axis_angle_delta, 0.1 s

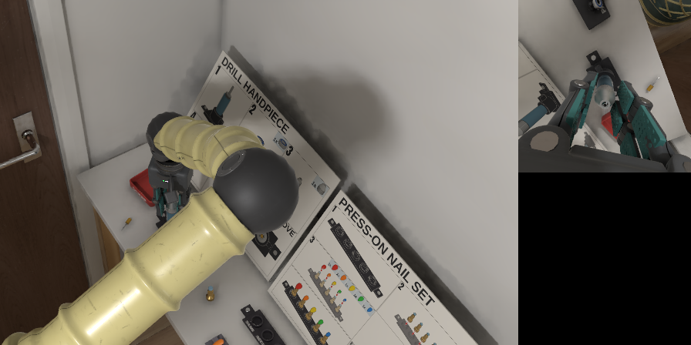R 694 -66 105, 0 0 -100, -40 92 0, 31. Camera -33 -706 1505, 52 31 -80, 58 -81 7

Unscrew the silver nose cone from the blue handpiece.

position: 0.0 0.1 0.1; rotation: 0.00 0.00 -1.00 26.5
